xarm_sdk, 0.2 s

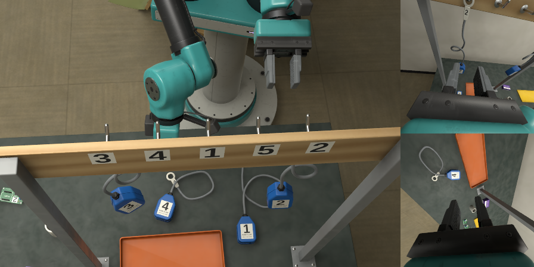R 732 -37 294, 42 5 -91, 89 16 42, 32. L 676 170 593, 95 20 -25, 20 -98 -2, 31. Camera 1169 107 1379, -42 -7 -91, -20 98 2
right.set_servo_cartesian([732.2, -37.2, 294.4, 155.1, 1.2, 99.8])
right.set_gripper_position(292)
left.set_servo_cartesian([675.9, 170.3, 593.4, -176.2, -75.4, 7.9])
left.set_gripper_position(285)

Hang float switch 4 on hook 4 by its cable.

right.set_servo_cartesian([730.0, -31.8, 254.4, 159.7, -1.1, 92.3])
left.set_servo_cartesian([675.9, 170.6, 593.5, -176.3, -75.4, 8.1])
